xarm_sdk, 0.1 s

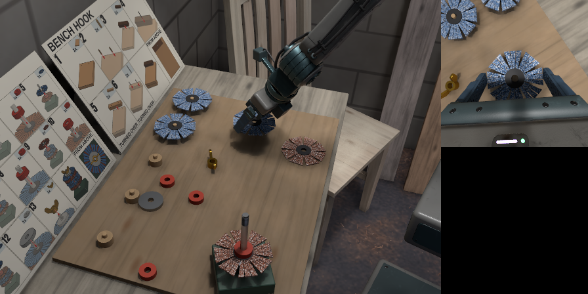R 576 140 71, 49 -10 -86, -18 -98 0, 99. Base. Camera 118 955 767, 43 -63 -65, -82 -57 1
arm.set_servo_cartesian([576.2, 140.1, 70.7, 179.7, -30.2, -10.3])
arm.set_gripper_position(764)
base.move(0.0, 0.0, 0.0)

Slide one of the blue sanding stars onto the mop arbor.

arm.set_servo_cartesian([553.6, 181.4, 94.8, 179.6, -29.9, -6.1])
arm.set_gripper_position(688)
